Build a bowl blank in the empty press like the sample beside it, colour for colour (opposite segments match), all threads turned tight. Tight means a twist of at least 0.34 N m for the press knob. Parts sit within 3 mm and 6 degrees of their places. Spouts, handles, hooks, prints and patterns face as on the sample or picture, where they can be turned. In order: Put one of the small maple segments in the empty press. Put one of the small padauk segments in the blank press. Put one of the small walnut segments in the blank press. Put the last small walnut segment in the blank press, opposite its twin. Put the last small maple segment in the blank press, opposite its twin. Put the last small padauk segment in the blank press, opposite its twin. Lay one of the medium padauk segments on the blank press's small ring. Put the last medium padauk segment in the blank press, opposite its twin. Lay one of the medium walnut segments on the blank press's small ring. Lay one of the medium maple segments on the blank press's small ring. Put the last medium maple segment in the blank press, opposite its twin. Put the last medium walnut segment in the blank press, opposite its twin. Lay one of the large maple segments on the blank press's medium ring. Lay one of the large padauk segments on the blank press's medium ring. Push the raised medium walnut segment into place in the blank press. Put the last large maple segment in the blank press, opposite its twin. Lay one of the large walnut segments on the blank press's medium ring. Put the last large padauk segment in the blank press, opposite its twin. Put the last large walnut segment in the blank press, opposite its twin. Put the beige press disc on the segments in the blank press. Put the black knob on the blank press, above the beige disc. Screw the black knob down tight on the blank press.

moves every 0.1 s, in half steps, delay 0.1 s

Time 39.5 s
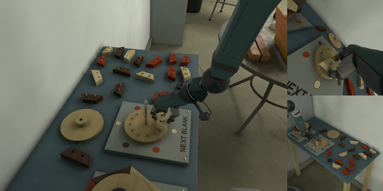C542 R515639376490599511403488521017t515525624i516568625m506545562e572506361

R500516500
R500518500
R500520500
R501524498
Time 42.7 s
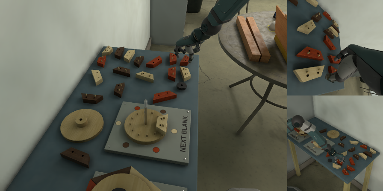C542 R549639477513598516427499568033t515514624i515580625m506544574e594517403

R527522577500506496500
R518520550
R512516526503502499500
R505510510
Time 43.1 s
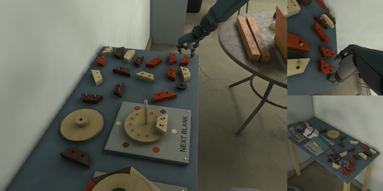C542 R554643491517597516429501571033t515514624i515580625m506544574e597527410

hold
hold
hold
R500512500
R500524500t500506500i500495500
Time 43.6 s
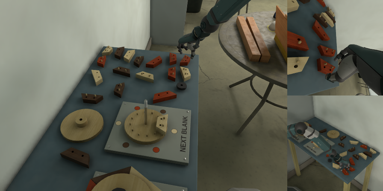C542 R554644492516597516429500571033t515514624i515580625m506544574e597529411

R500532500
R500532500i500495500
R500526500t500504500i500495500
R500520500t500504500i500495500
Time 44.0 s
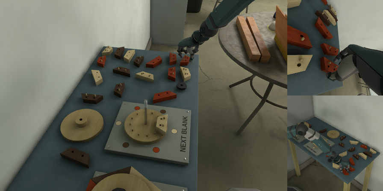C542 R554650492516597516429500571026t515519624i515575625m506544574e596533413

Ri500495500
Rt500504500i499500500
R500500500t500502500i500498500
Rm500500498
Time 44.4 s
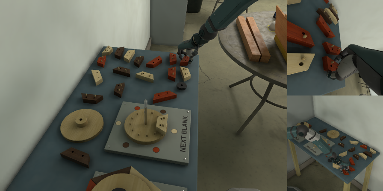C542 R554652492516597516429500571021t515522624i515572625m506544574e596535413

R502500501497508505500t500502499i500495499m500500497
R503500502491518511500t500503499i500496499
R506500502484536521500
R509500501479550529500m500500499
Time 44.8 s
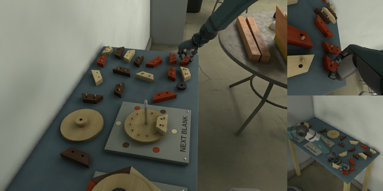C542 R554652492514598513434500575021t515522624i515571625m506544571e596535413

R513500501479560537500
R513500501481562540500
R515500498485564545500
R515502495491562548500
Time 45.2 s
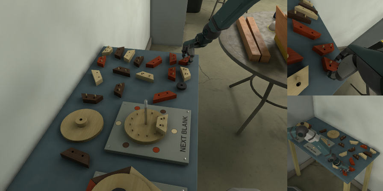C542 R556652492490600497468499595021t515522624i515571625m507544571e599534414

R516504494497558550500
R516504494499550549500
R513504494501536539500
R508502495503522525500t500502500i500498500
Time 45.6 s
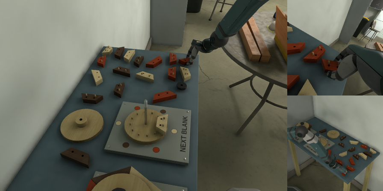C542 R557652491460592503506499600021t515522624i515571625m507544571e601533415

R503500499501510513500t500501500i500499500
R500498500501502503500t500499500i500501500
R496498502499486483500t500497500i500503500
R493498503497470467500t500495500i500505500
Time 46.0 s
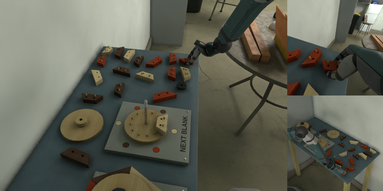C542 R558652490447584511520500598022t515521624i515571625m507544571e601534415

R493498503498466463500t500495500i500506500m500500502
R496498502498470470500m500500503
R497498501497482482500
Rm500500502
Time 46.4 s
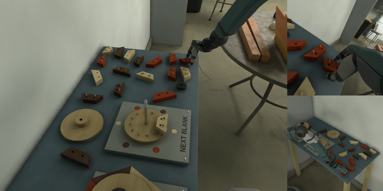C542 R558652491466594500499499600030t514516624i515578625m507544572e600533415

hold
hold
R500500500502496497500t500505500i500495500
R500500500502494494500
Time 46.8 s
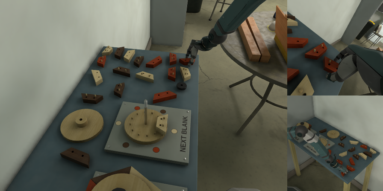C542 R557652491469595498496500600030t514516624i515578625m506544574e600533415

Ri500495500
Rt500504500i500495500
Rt500504500i500495500
Ri500495500
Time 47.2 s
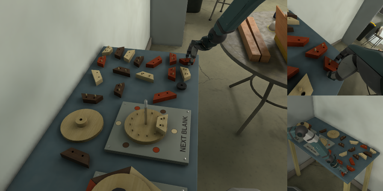C542 R558652491472596498493500600021t515521624i515571625m507544574e600533415

Rt500504500i500499500
Rt501502500i501497500m500500499
R503500499500506507500m500500498
R503502499500516514500t500503499i500495499m500500497
R507502497501530529500
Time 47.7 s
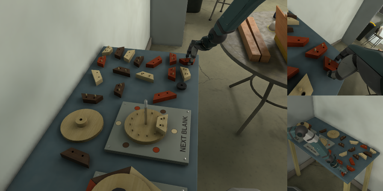C542 R558652491470595499495500600019t515523625i516570626m507544573e600533415

R508504495503542544500
R509506494507544552500
R509506494512540555500
R506506494514532552500
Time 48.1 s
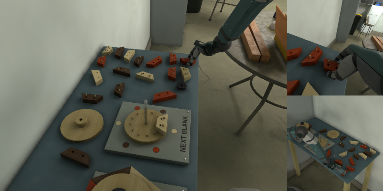C542 R558652490446583512521500598019t514523624i515569625m507544571e601534415

R506508494515524547500
R505506496514516535500
R502508497509510523500
hold
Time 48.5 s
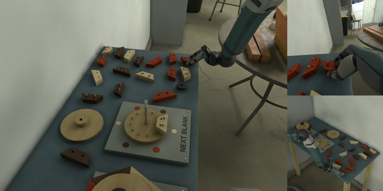C542 R559652490426560532539499592019t514522624i515569625m506544571e601541417

R498512496500502504500t503504500i501497500
hold
R497512498
Rt501503500i500498500m500499500
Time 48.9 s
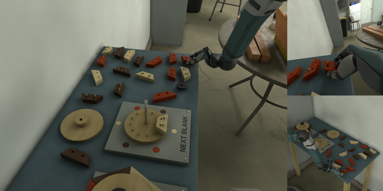C542 R559651490424556534541499591019t514522624i515569626m506544570e600543418

Rt500501500i500499500m500500501
Rt500499500i500501500m500500501
R496508495t500497500i500503500
R498506496t500495500i500505500
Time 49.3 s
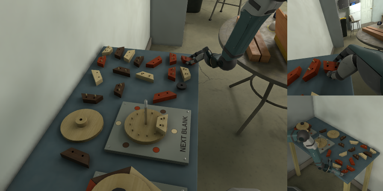C542 R559651490424556534541499591020t514521625i515570626m506544570e600543418

R497496498t501495500i500507500m500500502
R497480498498498499500t501498500i500505500m500500503
R496452500498496489500t501497500i500505500m500500503
R495432504493490477500
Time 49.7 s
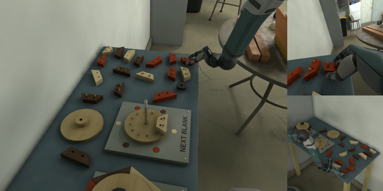C542 R559650490424556534540500591029t515517625i515576626m506544572e600541417

R493436507488480459500
R492456509486472448500
R493488507484470450500
R494514506486472458500
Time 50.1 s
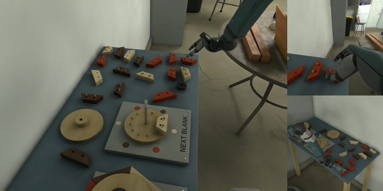C542 R558639491438576520528497596032t515515625i515579626m506544574e603526412

R495526504490482475500
R498524503496492488500
R500514500499498497500
hold
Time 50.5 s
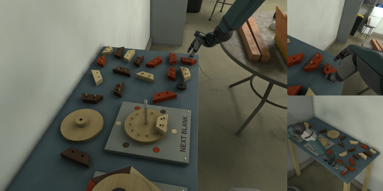C542 R558643491453588507514500599032t515515625i515579626m506544574e602527413

hold
hold
R500514500501502503500
R501526498t500507500i500494500
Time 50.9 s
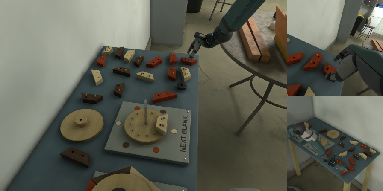C542 R558644491453588507514500599032t515515625i515579626m506544574e602527413

R501532498
R501530498i500493500
R500526500t500505499i500493499
R500520500t500505499i500492499
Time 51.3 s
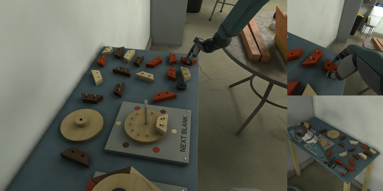C542 R558650491452588507515500599022t515521625i515572626m506544574e601531414

R502512501t500501500i500498500
Rt500501500i500497500m500500499
Ri500497499m500500498
R500502500501502503500t499503499i500496499m500500498
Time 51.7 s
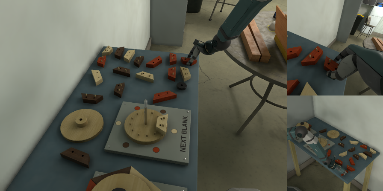C542 R558652491452588507515500599020t516522624i515570626m506544573e601534415

R501502498501508510500t499504499m500500498
R502502497502512515500
R502502497501510513500
R501500498501504506500
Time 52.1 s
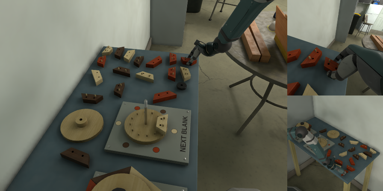C542 R558652491447584511521500598020t515522624i515570625m506544571e601534415

R500500500
hold
Rt500505500i500494499
Rt501513498i502486497m500500498
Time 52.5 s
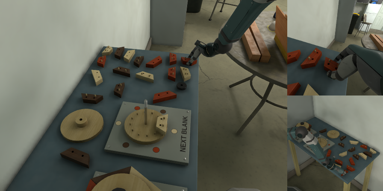C542 R558652490446583512522500598020t515522624i515570625m506544571e601534415

Rt502522494i503478493m500500497
Rt502526492i504474491m500500497
R500498500m500500497
R498488499t502526492i504474491m500500497
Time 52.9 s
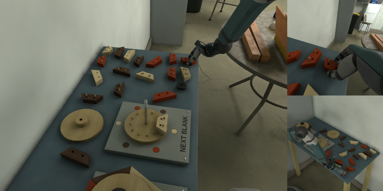C542 R558652491446583512522500598017t515524624i516568625m506544568e601534415

R494474491m500500497
R480458468500494500500m500500497
R465450442500490500500
R448450417502486501500t504525492m500501498
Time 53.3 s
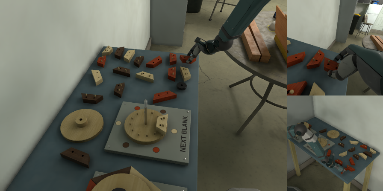C542 R555646486445583511519500598017t514524624i517568625m506544564e601530413

R437458401500482500500
R430466394500480500500
R428474390500478500500
R427480387500476500500
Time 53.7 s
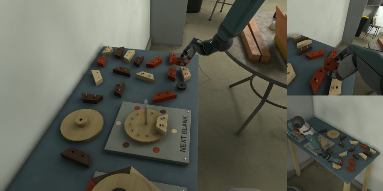C542 R543638466444583504506499600017t514524624i517569625m506545563e595518404

R425484386499476502500t505525492
R425488386499476502500
R425492386499476502500
R425494386500474500500
